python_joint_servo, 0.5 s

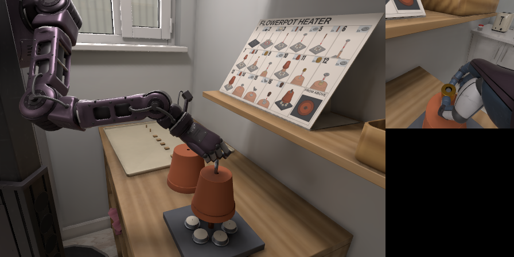R joints -45 7 93 95 35 -49 61, -115 -643 1036, 43 -40 -81, -64 -76 4, 10, tips 14 23 91, 15 53 92, 5 38 53, -8 36 47, -18 35 43. Torso joints 848. Base. Camera -659 -603 1319, 93 5 -37, 7 -100 5
arm.servo_j([-0.781, 0.122, 1.615, 1.653, 0.617, -0.857, 1.071])
arm.gripper.move(0.010)
arm.move_thumb(0.014, 0.023, 0.091)
arm.move_index(0.015, 0.053, 0.092)
arm.move_middle(0.005, 0.038, 0.053)
arm.move_ring(-0.008, 0.036, 0.047)
arm.move_little(-0.018, 0.035, 0.043)
torso.move(0.848)
base.move(0.000, 0.000, 0.000)

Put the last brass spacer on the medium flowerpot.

arm.servo_j([-0.741, 0.113, 1.589, 1.575, 0.615, -0.754, 1.026])
arm.gripper.move(0.000)
arm.move_thumb(0.014, 0.027, 0.088)
arm.move_index(0.016, 0.046, 0.088)
